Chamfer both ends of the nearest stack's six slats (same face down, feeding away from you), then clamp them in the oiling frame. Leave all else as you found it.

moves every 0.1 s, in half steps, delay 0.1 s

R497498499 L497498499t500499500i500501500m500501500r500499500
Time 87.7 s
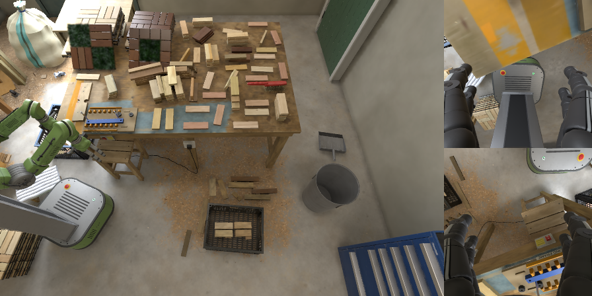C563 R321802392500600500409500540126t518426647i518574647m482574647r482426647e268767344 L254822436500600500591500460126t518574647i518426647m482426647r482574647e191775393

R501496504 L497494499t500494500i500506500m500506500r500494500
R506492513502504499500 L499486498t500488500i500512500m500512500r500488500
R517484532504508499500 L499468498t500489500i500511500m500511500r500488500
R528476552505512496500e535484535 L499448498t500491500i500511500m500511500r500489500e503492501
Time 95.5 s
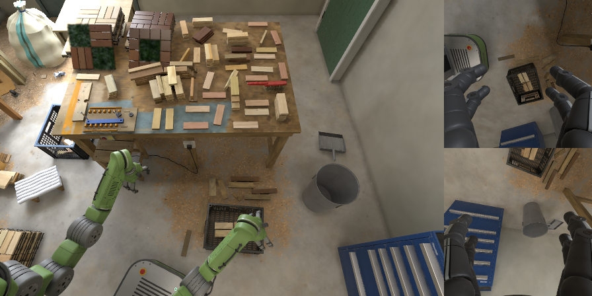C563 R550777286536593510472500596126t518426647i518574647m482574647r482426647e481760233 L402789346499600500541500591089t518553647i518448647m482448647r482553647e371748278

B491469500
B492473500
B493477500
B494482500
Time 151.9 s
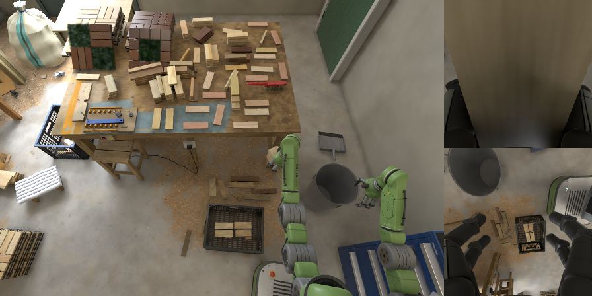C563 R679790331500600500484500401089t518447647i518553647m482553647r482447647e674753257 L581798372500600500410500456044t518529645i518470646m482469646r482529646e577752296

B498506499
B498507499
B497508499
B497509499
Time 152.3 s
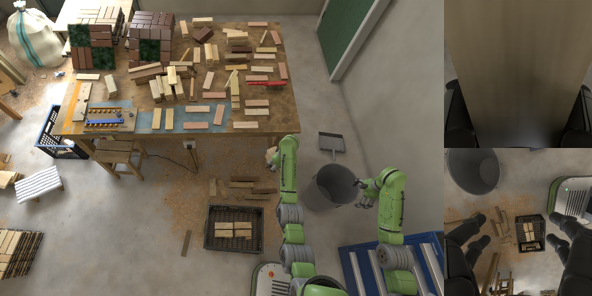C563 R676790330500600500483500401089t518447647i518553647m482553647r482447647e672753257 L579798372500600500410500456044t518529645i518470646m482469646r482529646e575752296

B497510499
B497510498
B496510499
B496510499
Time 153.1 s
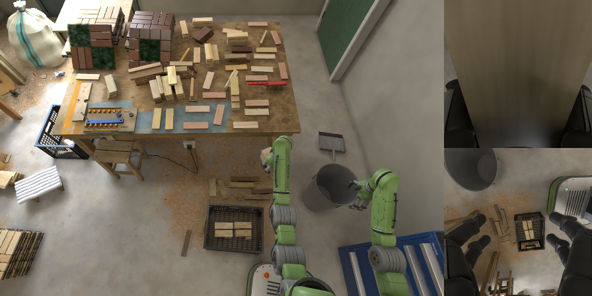C563 R669790328500600500483500402089t518447647i518553647m482553647r482447647e664753255 L572798370500600500410500457044t518529645i518470646m482469646r482529646e568752295

B498505500
B499504499
hold
B500501500
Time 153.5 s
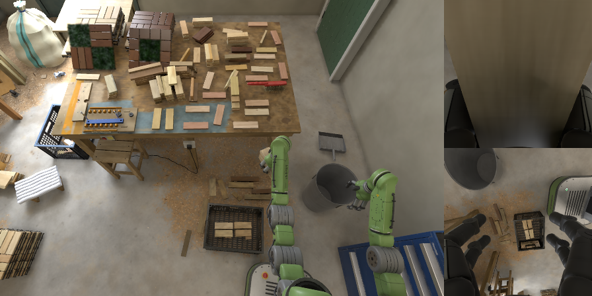C563 R667790328500600500482500402089t518447647i518553647m482553647r482447647e662753255 L570798370500600500410500457044t518529645i518470646m482469646r482529646e565752295

B499501500
B499503500
B498504499
B498506499
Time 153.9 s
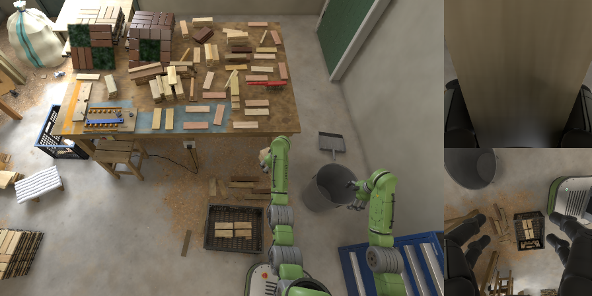C563 R666790327500600500482500402089t518447647i518553647m482553647r482447647e661753254 L569798370500600500410500457044t518529645i518470646m482469646r482529646e564752294

B497507499
B497508499
B497509499
B497510499
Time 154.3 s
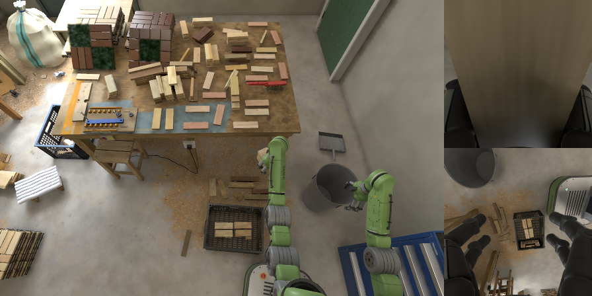C563 R664790326500600500482500402089t518447647i518553647m482553647r482447647e658753254 L567798370500600500410500457044t518529645i518470646m482469646r482529646e562752294

B497510499
B497510499
B497510499
B496510499
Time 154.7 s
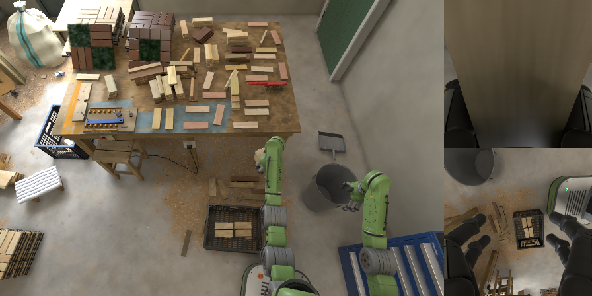C563 R659790326500600500482500402089t518447647i518553647m482553647r482447647e653753253 L562798369500600500409500458044t518529645i518470646m482469646r482529646e557752294

B496509499
B497508499
B498506499
B498505499
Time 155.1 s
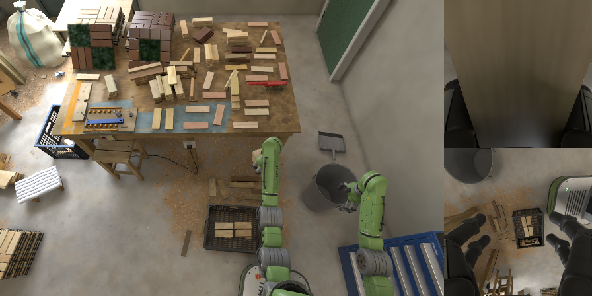C563 R656790325500600500481500402089t518447647i518553647m482553647r482447647e650753252 L559798368500600500409500458044t518529645i518470646m482469646r482529646e554752293

B499504499
hold
hold
B499501500
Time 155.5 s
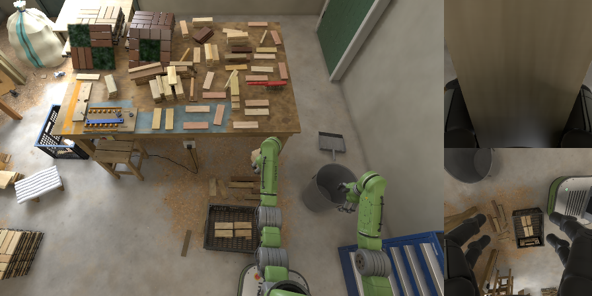C563 R655790325500600500481500402089t518447647i518553647m482553647r482447647e649753252 L559798369500600500409500458044t518529645i518470646m482469646r482529646e553752293

B499503500
B498504499
B498506499
B497507499
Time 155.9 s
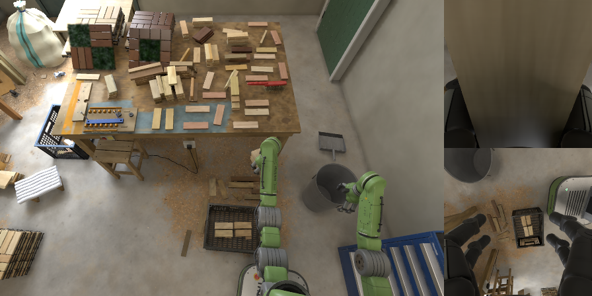C563 R654790324500600500481500402089t518447647i518553647m482553647r482447647e647753251 L558798368500600500409500458044t518529645i518470646m482469646r482529646e552752293

B497509499
B497509499
B497510499
B496510499
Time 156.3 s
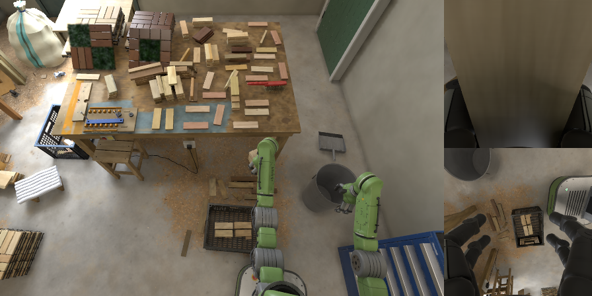C563 R650790324500600500481500402089t518447647i518553647m482553647r482447647e644753251 L554798368500600500409500459044t518529645i518470646m482469646r482529646e548752292

B496510499
B497510499
B497509499
B497509498
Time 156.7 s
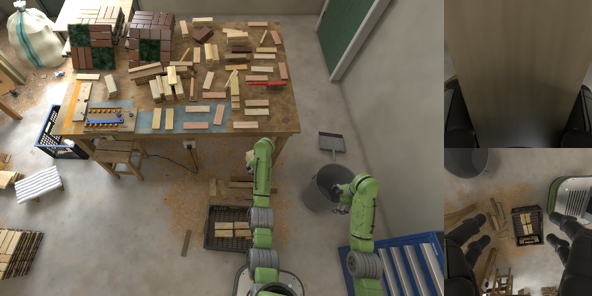C563 R647790323500600500481500402089t518447647i518553647m482553647r482447647e640753250 L551798367500600500409500459044t518529645i518470646m482469646r482529646e545752292

B497508499
B498507499
B498505499
B499503499
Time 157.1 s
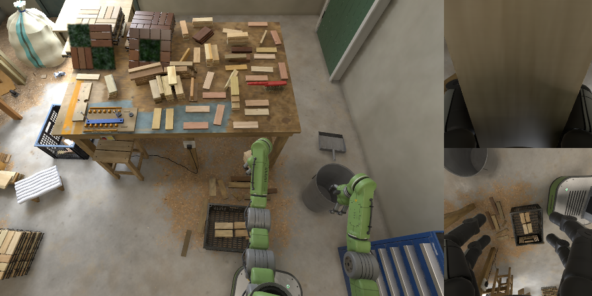C563 R644790322500600500480500402089t518447647i518553647m482553647r482447647e637753249 L548798367500600500409500459044t518529645i518470646m482469646r482529646e542752291

B499502500
hold
B499501500
B499503499
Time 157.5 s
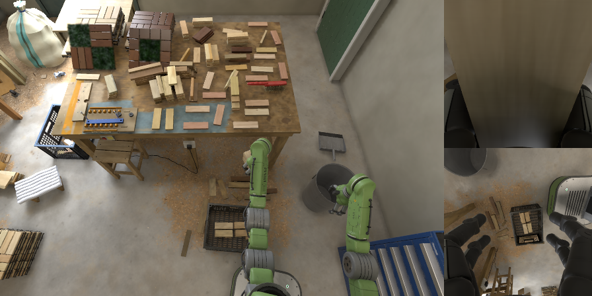C563 R643790322500600500480500402089t518447647i518553647m482553647r482447647e636753249 L547798367500600500409500459044t518529645i518470646m482469646r482529646e541752291

B499505499
B498506499
B497507500
B497508499
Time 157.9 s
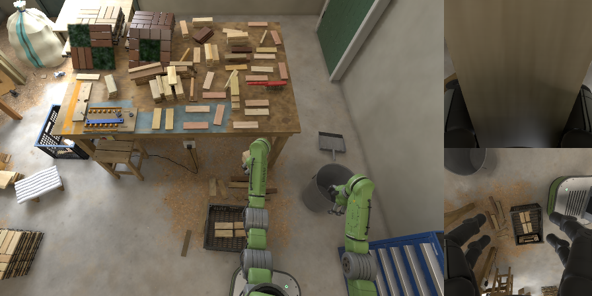C563 R641790322500600500480500402089t518447647i518553647m482553647r482447647e635753249 L546798367500600500409500459044t518529645i518470646m482469646r482529646e539752291

B497509499
B497510498
B496510499
B496510499
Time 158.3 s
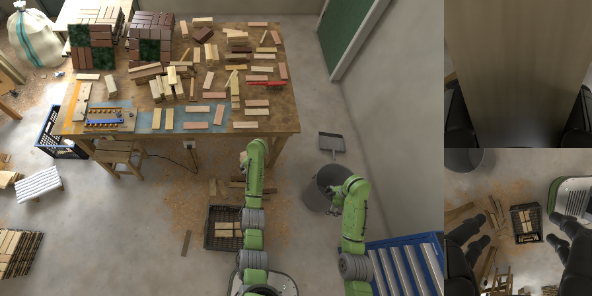C563 R637790321500600500480500402089t518447647i518553647m482553647r482447647e630753248 L542798366500600500408500460044t518529645i518470646m482469646r482529646e535752291

B496510499
B497510498
B497509499
B498507499
